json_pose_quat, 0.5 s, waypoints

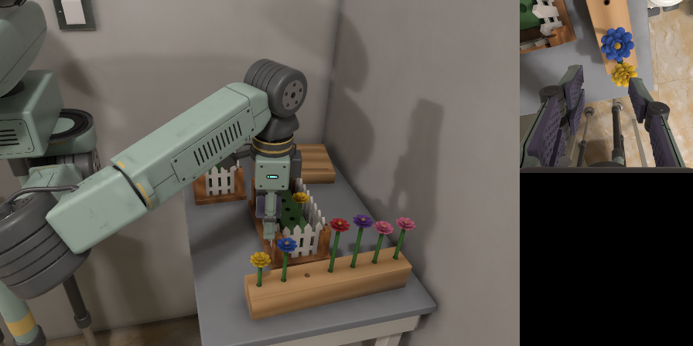R 584 -200 208, 1 1 -100, -22 -97 -1, 45. Camera 432 -716 662, 21 81 -55, 97 -23 3
{"arm": {"position": [0.584, -0.200, 0.208], "rotation": [0.003, -0.994, 0.112, -0.003], "gripper": 0.045}}

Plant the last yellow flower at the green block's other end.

{"arm": {"position": [0.566, -0.221, 0.200], "rotation": [0.000, -0.994, 0.113, -0.001]}}
